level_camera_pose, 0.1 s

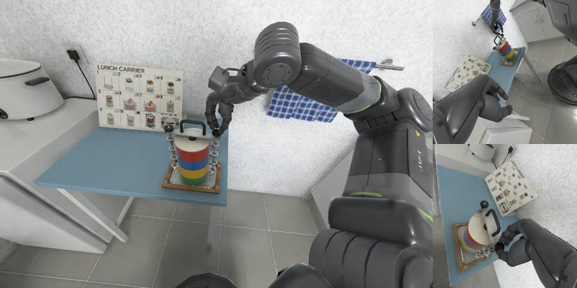R 23 239 339, 0 100 0, -62 0 79, 14, tips 15 32 124, 23 61 125, 7 61 125, -10 40 66, -21 39 60. L -457 180 17, 1 100 0, -70 1 -72, 5, tips 15 -32 124, 15 -62 126, 6 -43 74, -10 -40 66, -22 -39 59. Base. Head -31 35. Camera 1282, 5 67 74, 100 -8 0
R506560335500600500438500579014t500500500i500500500m500500500r500500500l500500500 L386545254501600500430501428005t500500500i500500500m500500500r500500500l500500500 B500500500 E500500

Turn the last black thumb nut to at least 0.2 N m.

R506560335500600500435500576007t500503499i500499500m500498499r500500499l499500499 L386545254501600500430501428006r500500501l500501500
